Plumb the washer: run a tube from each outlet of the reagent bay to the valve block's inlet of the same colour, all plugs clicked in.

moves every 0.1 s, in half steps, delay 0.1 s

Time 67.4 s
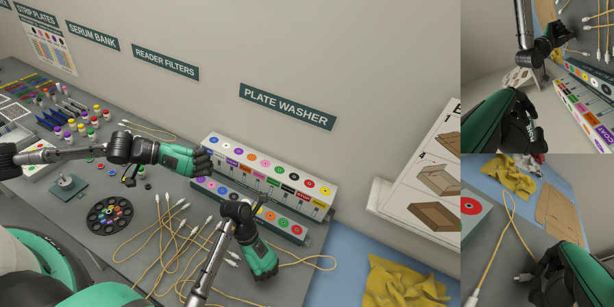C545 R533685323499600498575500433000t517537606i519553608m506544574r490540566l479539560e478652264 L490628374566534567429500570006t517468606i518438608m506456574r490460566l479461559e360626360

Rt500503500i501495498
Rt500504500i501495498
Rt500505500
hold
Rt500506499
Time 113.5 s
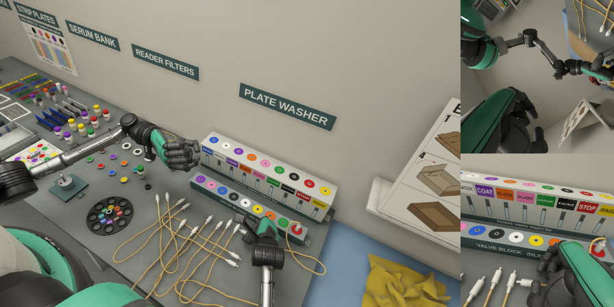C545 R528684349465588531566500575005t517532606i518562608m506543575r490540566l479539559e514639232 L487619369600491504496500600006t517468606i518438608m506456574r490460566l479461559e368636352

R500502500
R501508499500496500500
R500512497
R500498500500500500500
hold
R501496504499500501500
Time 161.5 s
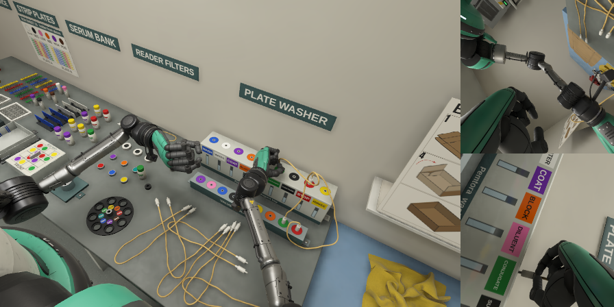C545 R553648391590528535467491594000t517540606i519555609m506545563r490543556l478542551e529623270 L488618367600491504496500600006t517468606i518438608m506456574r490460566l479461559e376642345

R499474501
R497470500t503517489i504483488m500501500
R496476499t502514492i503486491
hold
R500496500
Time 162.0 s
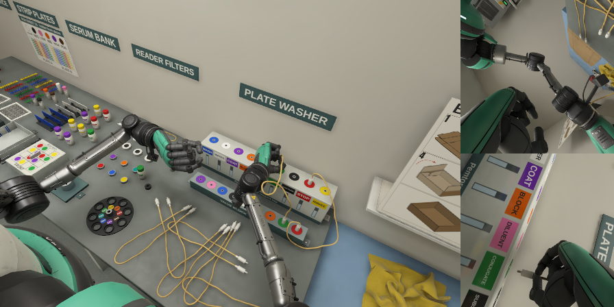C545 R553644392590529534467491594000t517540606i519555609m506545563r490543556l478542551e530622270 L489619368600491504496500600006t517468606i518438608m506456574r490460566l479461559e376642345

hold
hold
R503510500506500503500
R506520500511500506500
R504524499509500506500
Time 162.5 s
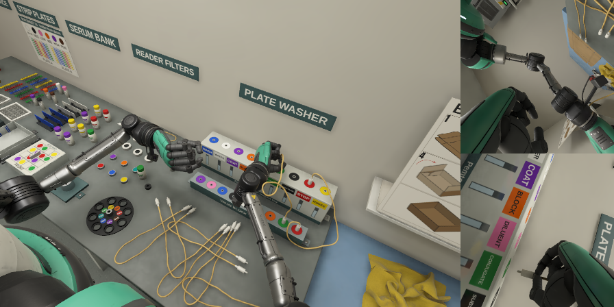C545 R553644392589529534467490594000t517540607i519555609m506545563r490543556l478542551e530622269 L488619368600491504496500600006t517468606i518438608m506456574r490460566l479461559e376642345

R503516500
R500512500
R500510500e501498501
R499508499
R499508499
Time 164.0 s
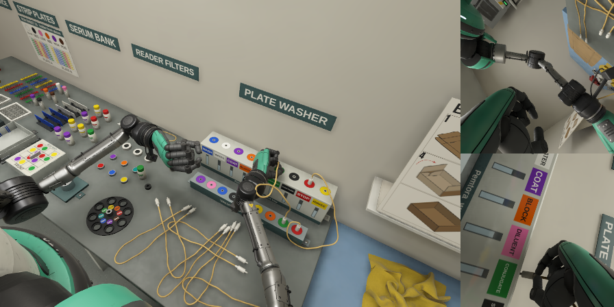C545 R552649391589529536467485593000t517540606i518555609m506545563r490543556l478542551e528625268 L488618367600491504496500600006t517468606i518438608m506456574r490460566l479461559e376642345

R514524500
R514522500
R511516500
R507514499
R504510499
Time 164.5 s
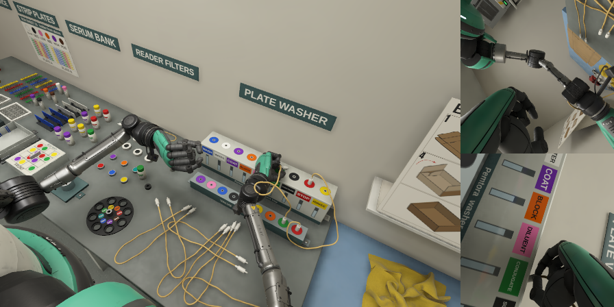C545 R555653391589529536467486593000t517540606i518555609m506545563r490543556l478542551e528626268 L489619368600491504496500600006t517468606i518438608m506456574r490460566l479461559e376642345

Rt503515491i504485490l500500499
Rt502510494i503489493m500500499r500500499
Rt502512493i503487492
R503502500t502514491i503486490
Rt503515490i504484489m500500501
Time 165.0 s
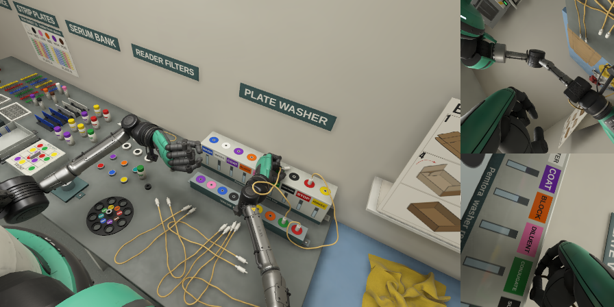C545 R555654391589530536467486593000t517540607i518555609m506545562r490543555l478542550e527626268 L488619368600491504496500600006t517468606i518438608m506456574r490460566l479461559e376642345

R501498501t503517489i504483488r500500501l501500501
R501492501t503519487i504481486
R500482500t503518488
R500472500t502514491i503485490m500500499r500501499
R497464500t502510494i502490493l500501499
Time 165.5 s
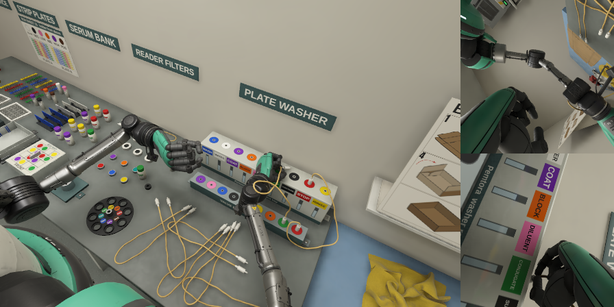C545 R555653391589530535467486593000t517540607i519555609m506546562r490543556l478542551e528625268 L488619368600491504496500600006t517468606i518438608m506456574r490460566l479461559e376642345

R497460500r500500499l500500499
R499464499m500500501
R500474500
R500484500
R500492500
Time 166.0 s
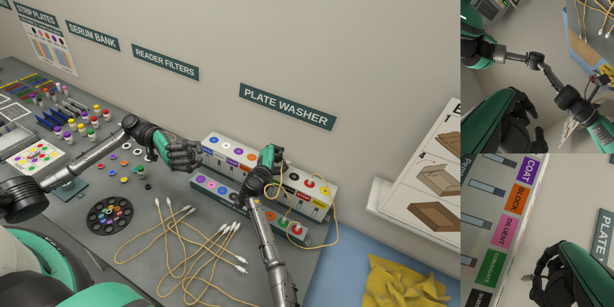C545 R555644391589530536467486593000t517540607i520555609m506546562r490543555l478542550e530622268 L488619368600491504496500600006t517468606i518438608m506456574r490460566l479461559e376642345

hold
hold
hold
R494494492494500497500 L489500506
R487488482486500497500 L473500516
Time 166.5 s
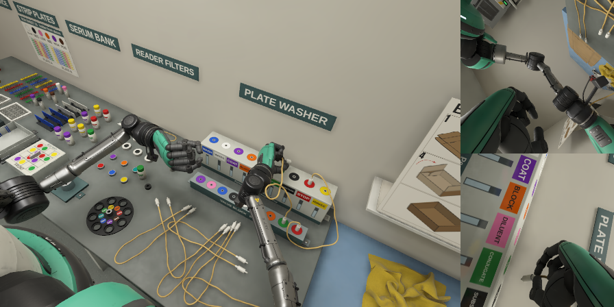C545 R555643391589530535467486593000t517540607i520555609m506546562r490543555l478542550e531622268 L488619368600491504496500600006t517468606i518438608m506456574r490460566l479461559e376642345

R469482463477502506500 L449500531
R450478448475504517500e524468482 L428500544
R432480435475508534500t502512493i501488492r500500501l500500501 L407500557
R422486428479514550500t502514491i501486491 L396500563e443482512
R419502434483524562500t502516490i502485490 L401500560e449480511
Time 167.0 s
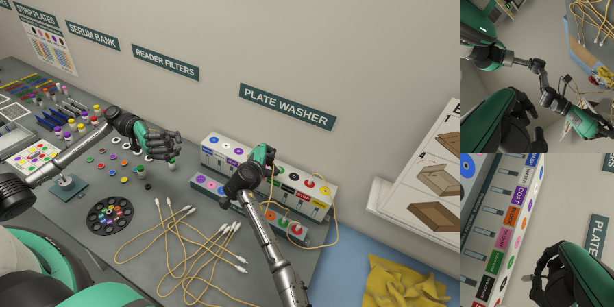C545 R540639376581554523474499596000t517540607i520555609m506546562r490543556l478542551e536616263 L468619380600491504496500600006t517468606i518438608m506456574r490460566l479461559e364640346

R425520442485532569500t503517488i503483488l501500500 L417500553e462482510
R429534449489540574500t503519487i503481486 L442500538
R431544451493544578500t504520486 L465502524
R432546452499544578500 L484500510
R433546454505542572500
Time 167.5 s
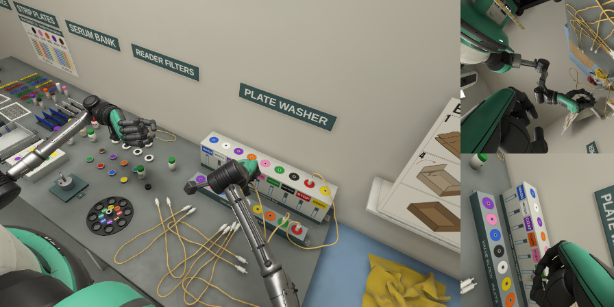C545 R521648363539592500504498600000t517540607i519555609m506546563r490543556l478542551e533620262 L454619389600491504496500600006t517468606i518438608m506456574r490460566l479461559e358637347

R438544461507534561500t503516489i503484488r500500499
R442542471507526547500t502512493i502488492m500500499
R448542479507518535500t502510494i502490493
R450542485507512530500e486520466
R452542486509510528500e487516465
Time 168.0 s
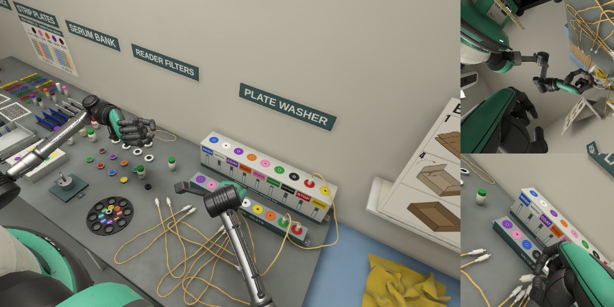C545 R504661355494600502530500595000t517540607i522555609m506546562r490543555l478542551e528629252 L454619388600491504496500600006t517468606i518438608m506456574r490460566l479461559e358637348

R453542485509510528500e483518463
R452542483510510527500t502511493i498489493m500500501
R450540485510510527500
R450540485510510527500i498489493
R453542485511510525500t502512493
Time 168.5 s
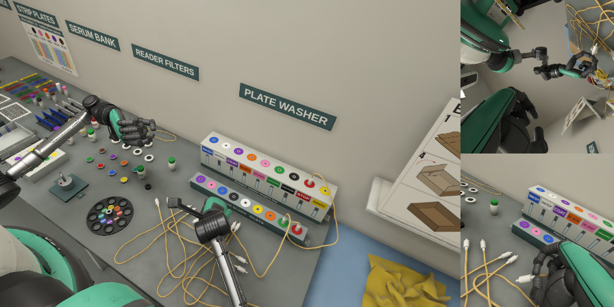C545 R490672351471595512538500592000t517543605i523551607m506546563r490543555l478542551e523634243 L454619388600491504496500600006t517468606i518438608m506456574r490460566l479461559e358637348

R460542486510508521500t503512493i499490493
R472538489509506517500t504514491i501487491
R487524496t505515490i502485490
Rt505517488i503484488
R500500500
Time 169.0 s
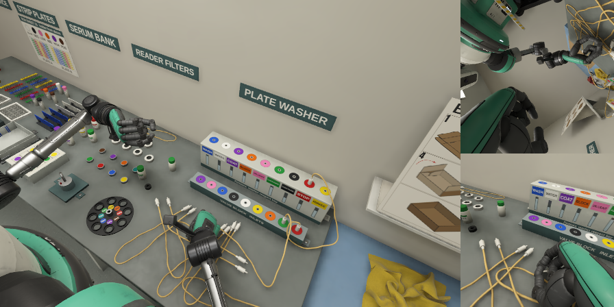C545 R482681349459589520543499590000t515543605i519551607m506546563r490543555l478542551e517638235 L454619388600491504496500600006t517468606i518438608m506456574r490460566l479461559e358637348

hold
Rt505513491i503488491m500500498r499501499l500501499
R504500501t504509493i502491493m500500499r499500500l500501500
R508500503499496499500t503499498i501501498m500500503r500498504l501499503
R517502506499492496500t502489502i499511500m500499508r501497509l502497507
R525504508499488493500t502487502i499513502m500498511r500498510l501497507
R537506511496486490500i499510502
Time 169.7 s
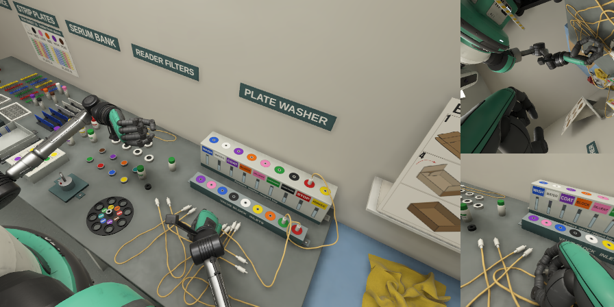C545 R484681349459589519541499591000t517540604i520554606m506545565r490541559l479541553e518637236 L454619388600491504496500600006t517468606i518438608m506456574r490460566l479461559e358637348

R541506513496482490500t500496500i499504501m500500505r500500502l500500503
R544506513496482490500i499500500m500500502r500500501l500500502
R537504511496484490500
R528502508499490493500
R518502504499494496500t500501500
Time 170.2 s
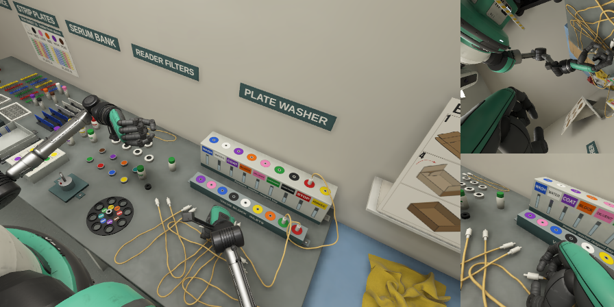C545 R495682352466593509526500597008t517530606i518564608m506543574r490540566l479539559e526631242 L454619389600491504496500600006t517468606i518438608m506456574r490460566l479461559e358637348

R508502503499496499500
hold
R500500500
hold
hold
R499502501500496494500
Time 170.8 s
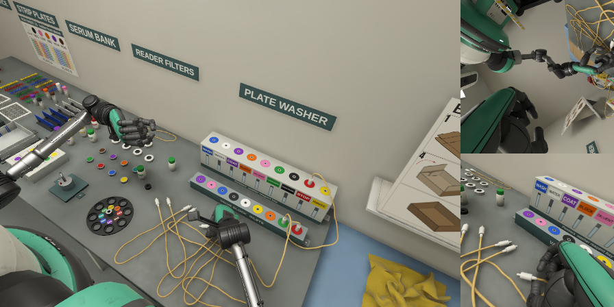C545 R497683353466594508524500597007t517531606i518563608m507543574r490540566l479539559e526631242 L454619389600491504496500600006t517468606i518438608m506456574r490460566l479461559e358637348

R497504506499490487500
R497510508497488486500
R499516507499492490500
R497518503499496496500
R499516501
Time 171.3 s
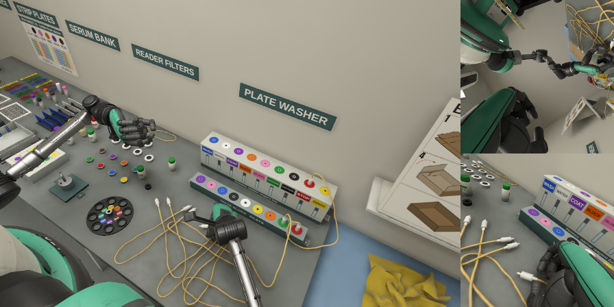C545 R497685354474596505517500599007t517531606i518563608m507543574r490540566l479539559e526631245 L454619389600491504496500600006t517468606i518438608m506456574r490460566l479461559e358637348

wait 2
R500500500
hold
Ri500499500
Rt501504500i501495500
R499500499
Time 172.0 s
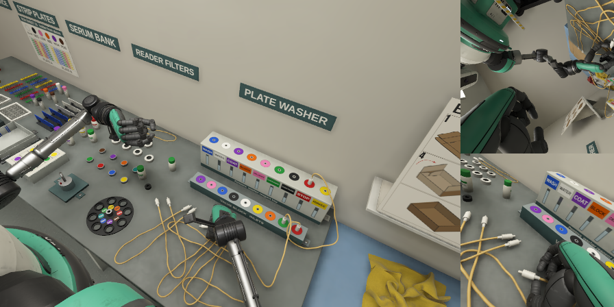C545 R497687354474596504516500599005t517532606i518562608m507543574r490540566l479539559e525632246 L454619388600491504496500600006t517468606i518438608m506456574r490460566l479461559e358637348

Rt500504500i500495500
Ri500495500
Ri501495500
Rt500502500i501495499
Rt500499499i500499498
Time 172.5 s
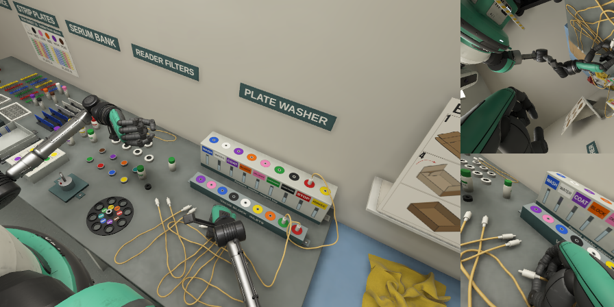C545 R497687354474596504516500599000t517536607i519555609m507543574r490540566l479539559e525632246 L454619388600491504496500600006t517468606i518438608m506456574r490460566l479461559e358637348

Rt501501498i500498498m500500497r500500497l500500498
hold
Rt500503499i500498500m500500497r500500497l501500497
Rm500500497r500500497
Rt500503499m500500497r500500497l501501498
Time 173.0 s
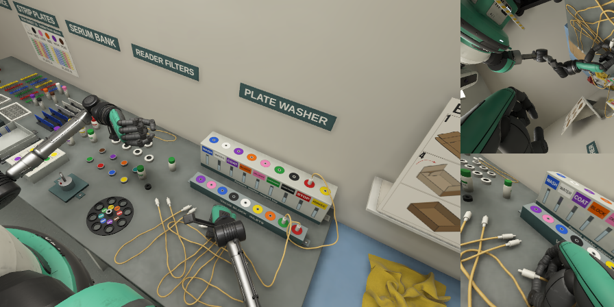C545 R497687354474596504516500599000t518535606i519554608m507544571r490540563l479539557e525632246 L454619388600491504496500600006t517468606i518438608m506456574r490460566l479461559e358637348

Ri501497499m500500497l500501498
Rr500501498
Ri501496498
hold
Rt500503499
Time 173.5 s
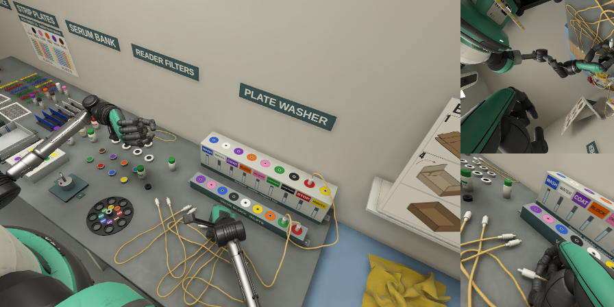C545 R497687354474596504516500599000t517536606i519553608m507544567r490541560l479540555e525632246 L454619388600491504496500600006t517468606i518438608m506456574r490460566l479461559e358637348

R499494499500500497500t501506497i501494497m500501499l500500499
R501484499500500494500t501510495i501491495m500501498r500501498l500501498
R506468500499498490500m500500497
R514450503499498484500t501509496m500500497r500501498l500501498
R533434504497496477500r500501498
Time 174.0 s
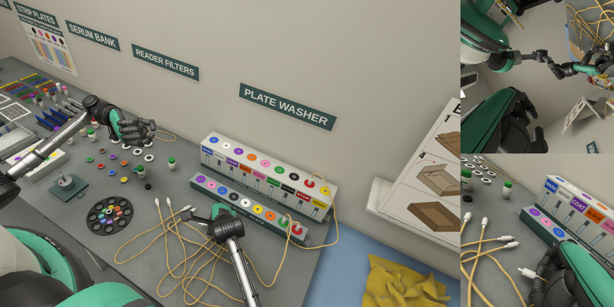C545 R498683354479598503516500599000t517537606i519552607m507544565r490542558l478541553e526631246 L454619388600491504496500600006t517468606i518438608m506456574r490460566l479461559e358637348

R554426505496494467500t501510495i502491495
R572420510494492460500t501512494i502489493m500501499l500500499
R581418512494490458500t501511495i502490494r499501499
R575418521497486452500
R565422531498480445500t501508496i501492495
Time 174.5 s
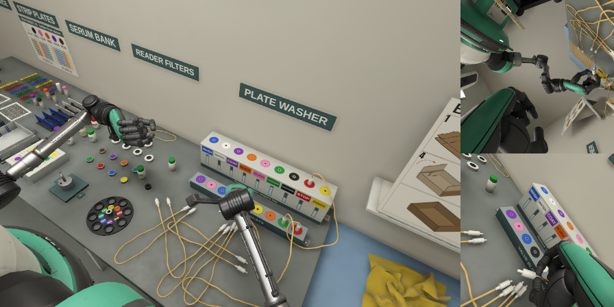C545 R515662356511599499509500600000t517537606i520552607m507545563r490543556l478542551e532624251 L454619388600491504496500600006t517468606i518438608m506456574r490460566l479461559e358637348

R551426545501470436500t502509496i501491495
R537428559507462428500
R530434569511458424500t502510495i499490494 L507500496
R531440571517456424500t502512493i499489492 L520498489
R544456569520460432500t503514492i501487491 L542498474
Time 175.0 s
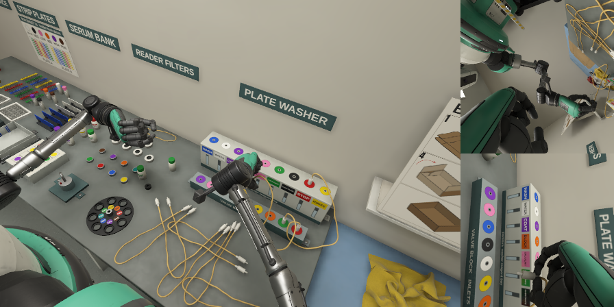C545 R530641373569569520473499596000t516538606i521552608m507545563r489543556l478542551e535616263 L456619388600491504496500600006t517468606i518438608m506456574r490460566l479461559e359638347

R562476568521468442500t503516491i502485490e506488506 L565498457
R578500566520478455500t504517489i503483488e501494507 L586498445
R586520563517484466500t504519488i504483487 L602498437
R577530556514490474500t504519489i504483487 L600498439
R562532548510494482500 L589498445e548508497
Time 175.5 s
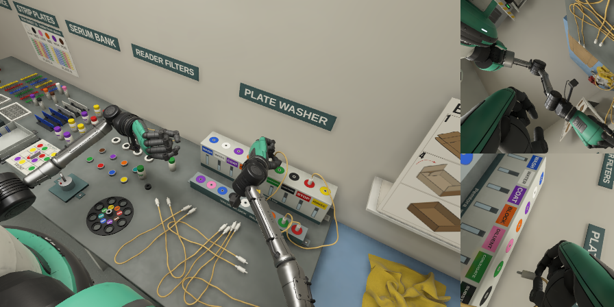C545 R548638390584536541456501590000t516538605i519552608m507545563r489543556l478542551e535615266 L476619375600491504496500600006t517468606i518438608m506456574r490460566l479461559e367641346

R543524534507496490500 L565498457e534504500
R524516521504498496500 L541500473
R509510508t504518489 L520500486
R503504503501500499500t503514492i503487491m500500499r500500499
R501500499t503509495i502491494l500501499
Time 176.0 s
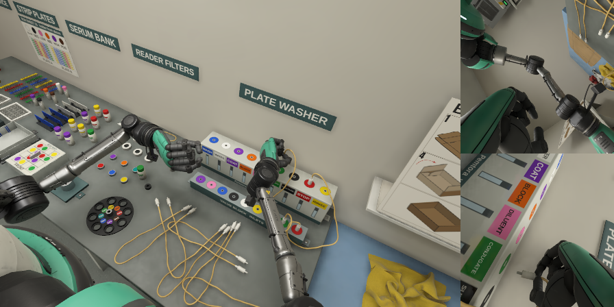C545 R556642396585528544454501589000t516538605i519552608m507545563r489543556l478542551e532618271 L488619368600491504496500600006t517468606i518438608m506456574r490460566l479461559e376642345

Rt503508496i502491495 L500500500
Rt502509496
Rt502509496l501500500
R499502499501500501500
R491508494507500501500
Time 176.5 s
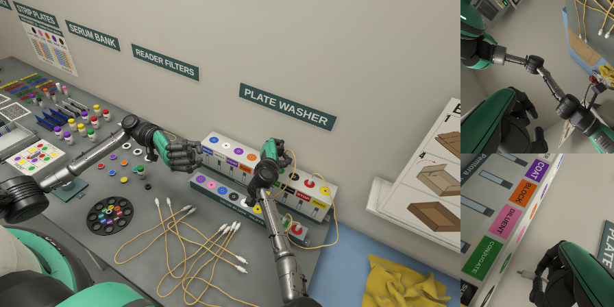C545 R556642396586527544454500589000t516537606i519552608m507545562r490543555l478542550e532618270 L488619368600491504496500600006t517468606i518438608m506456574r490460566l479461559e376642345

R486512489510500501500
R487514490508500500500
R494510494507500499500
R497508497
hold
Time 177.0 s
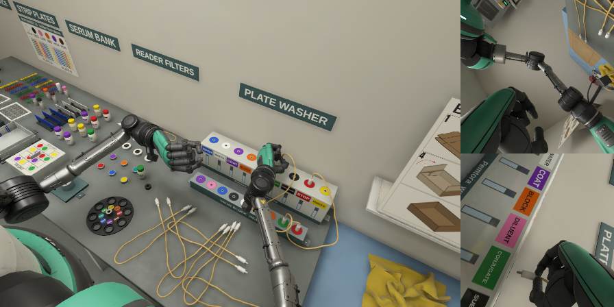C545 R554645394585524546454494589000t516537606i519552608m507545562r490543555l478542550e530623268 L488619368600491504496500600006t517468606i518438608m506456574r490460566l479461559e376642345

hold
hold
R501498499506500503500
R503500497510500507500
R503506497509500506500
R501510499
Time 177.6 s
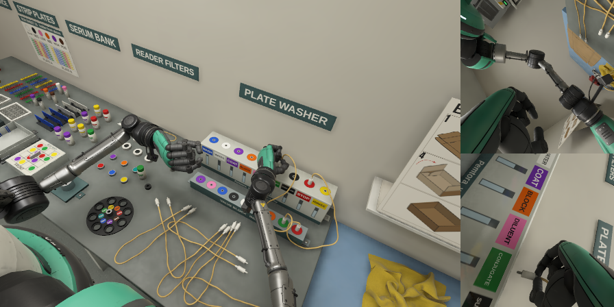C545 R554646394585525547454489588000t516537606i519552608m507545562r490543555l478542550e529625267 L488619368600491504496500600006t517468606i518438608m506456574r490460566l479461559e376642345

R500510500
R497510500
R499508499
R499506499
R501508496t502510495i502490493m500500501
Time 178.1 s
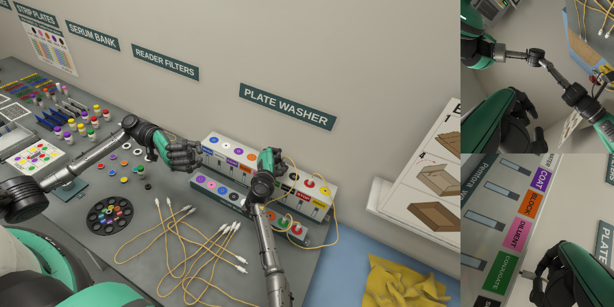C545 R554648394585524547454488588000t516537606i519552608m507545562r490543555l478542550e527627266 L488619368600491504496500600006t517468606i518438608m506456574r490460566l479461559e376642345

R501510496t503512494i503488492l500499501
R501512496t504514492i503486490
R501514496t504516491i503485489
Rt504517490i504483488
Rt505518489i505482486
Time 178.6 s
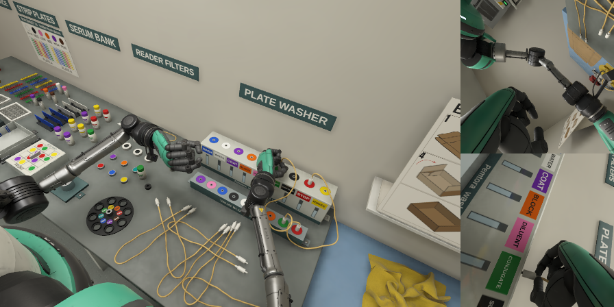C545 R554649393585524548454488588000t515538605i519552608m507545563r490543555l478541551e527627266 L488619368600491504496500600006t517468606i518438608m506456574r490460566l479461559e376642345

Rt505518489
R503512497
R503514497
R504518496
R506522497
R507526496
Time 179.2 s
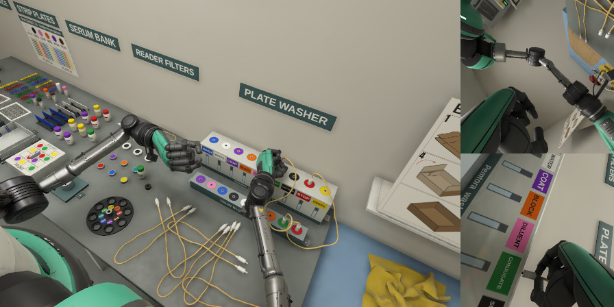C545 R554649393585524548454488588000t515539605i519553609m507545563r490543555l478541551e527628266 L488619368600491504496500600006t517468606i518438608m506456574r490460566l479461559e376642345

R508528494
R508532494
R510536496
hold
hold
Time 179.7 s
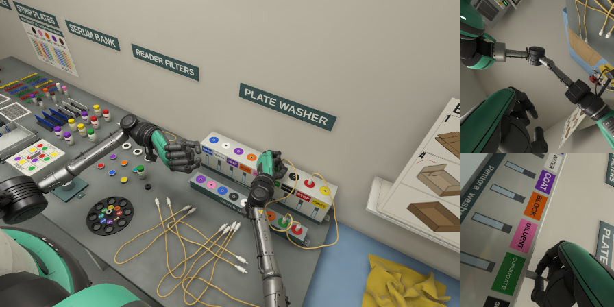C545 R555651393584524548454487588000t515540605i519553608m507545563r490543555l478541551e526629266 L488618367600491504496500600006t517468606i518438608m506456574r490460566l479461559e376642345

hold
R504516499
R501506501
R500500503
R500496503
